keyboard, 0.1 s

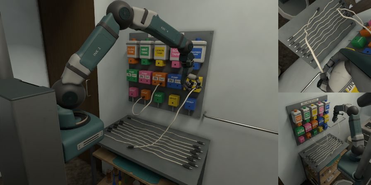R 316 206 791, 73 65 -19, -48 70 53, 0, tips 18 35 107, 19 51 108, 6 45 63. Base. Camera 591, 1 28 96, 100 -3 0

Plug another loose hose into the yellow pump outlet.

> d2 f9 w18 k1 q3 j1 thumb 0 1 -1 index 0 -1 -1
